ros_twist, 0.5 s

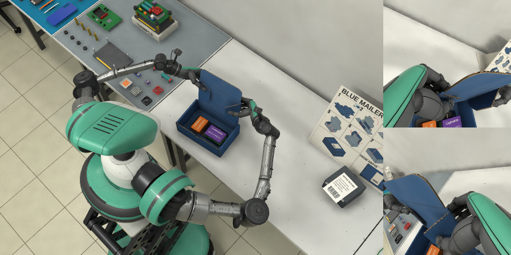R 542 -58 173, -38 84 -40, 92 37 -11, 38, tips 15 19 124, 21 73 125, 4 71 125, -12 72 122, -27 74 109. L 530 88 188, -14 -92 -36, -92 -2 40, 4, tips 14 -39 123, 21 -56 124, 5 -60 125, -12 -63 121, -27 -64 109. Base. Camera -169 -664 1699, 30 38 -87, 70 -71 -7

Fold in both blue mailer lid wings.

right_twist: {linear: {x: 0.023, y: -0.131, z: 0.000}, angular: {x: 0.00, y: 0.01, z: 0.02}}
right_gripper: {position: 0.056}
right_thumb: {thumb_x: 0.001, thumb_y: -0.013, thumb_z: 0.000}
right_index: {index_x: 0.000, index_y: 0.019, index_z: 0.000}
right_middle: {middle_x: 0.000, middle_y: 0.017, middle_z: 0.000}
right_ring: {ring_x: 0.000, ring_y: 0.021, ring_z: 0.001}
right_little: {little_x: -0.002, little_y: 0.020, little_z: 0.000}
left_twist: {linear: {x: -0.001, y: -0.001, z: -0.001}, angular: {x: 0.00, y: 0.00, z: 0.00}}
left_gripper: {position: 0.000}
left_thumb: {thumb_x: 0.000, thumb_y: 0.000, thumb_z: 0.000}
left_index: {index_x: 0.000, index_y: 0.000, index_z: 0.000}
left_middle: {middle_x: 0.000, middle_y: 0.000, middle_z: 0.000}
left_ring: {ring_x: 0.000, ring_y: 0.000, ring_z: 0.000}
left_little: {little_x: 0.000, little_y: 0.000, little_z: 0.000}
cmd_vel: {linear: {x: 0.000, y: 0.000}, angular: {z: 0.000}}
